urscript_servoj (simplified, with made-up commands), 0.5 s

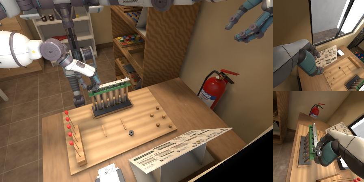R joints 90 45 -94 125 64 -51 23, 510 11 247, 2 -2 -100, 45 89 -1, 29, tips 21 33 153, 33 82 154, 8 83 155. L joints 101 37 -19 27 59 -106 -12, 809 541 595, -26 -47 -85, -96 20 18, 42, tips 22 -27 153, 30 -89 155, 6 -89 154. Torso joints 560. Base. Camera 1145 -17 807, -63 32 -71, 41 91 4
right: servoj([1.5726, 0.7877, -1.6480, 2.1851, 1.1241, -0.8869, 0.3959])
right: rq_move(193)
right: set_thumb([0.021, 0.033, 0.153])
right: set_index([0.033, 0.082, 0.154])
right: set_middle([0.008, 0.083, 0.155])
left: servoj([1.7573, 0.6376, -0.3276, 0.4735, 1.0373, -1.8437, -0.2035])
left: rq_move(164)
left: set_thumb([0.022, -0.027, 0.153])
left: set_index([0.030, -0.089, 0.155])
left: set_middle([0.006, -0.089, 0.154])
set_torso([0.560])
set_base([0.000, 0.000, 0.0000])

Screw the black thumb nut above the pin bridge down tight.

right: servoj([1.5356, 0.7301, -1.5690, 1.9778, 1.7674, -0.9711, -0.6667])
right: rq_move(190)
right: set_thumb([0.022, 0.032, 0.153])
right: set_index([0.033, 0.084, 0.154])
right: set_middle([0.009, 0.083, 0.155])
left: servoj([1.7603, 0.6375, -0.3277, 0.4716, 1.0370, -1.8437, -0.2045])
left: set_thumb([0.022, -0.026, 0.153])
left: set_middle([0.006, -0.090, 0.155])
set_base([0.000, 0.000, 0.0003])
